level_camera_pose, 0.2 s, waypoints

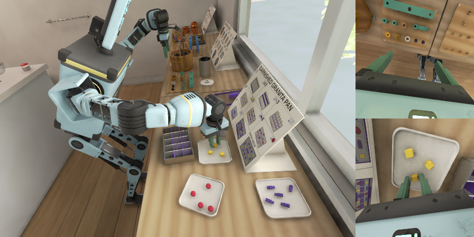R 88 633 618, 1 100 0, -92 1 -40, 25. L -121 402 1239, 1 100 0, -4 0 -100, 110. Base. Camera 659, -8 60 79, 99 13 0
R522658404501600500408501460025 L470601560501600500496500400110 B500500500

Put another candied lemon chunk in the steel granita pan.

R522658404501600500408501460022
